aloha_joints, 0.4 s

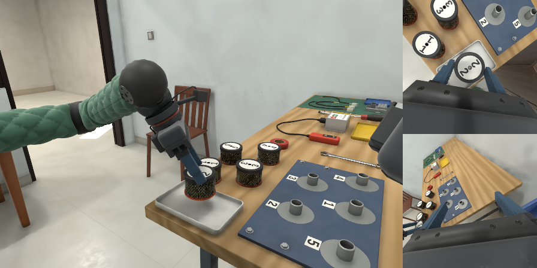R joints 60 121 -41 142 75 -43 -118, 505 -530 246, 87 -5 -49, -17 -97 -19, 110. L joints 82 20 -69 121 69 -94 -124, 622 -140 88, 35 -30 -89, -64 -77 0, 69. Torso joints 475. Camera 290 -478 340, 67 66 -34, 70 -72 -2
[1.438, 0.352, -1.210, 2.109, 1.206, -1.639, -2.172, 0.63, 1.047, 2.110, -0.710, 2.475, 1.315, -0.752, -2.056, 1.00, 0.475]

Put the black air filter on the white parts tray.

[1.420, 0.363, -1.224, 2.124, 1.190, -1.630, -2.168, 0.54, 1.047, 2.110, -0.711, 2.473, 1.315, -0.752, -2.057, 1.00, 0.475]
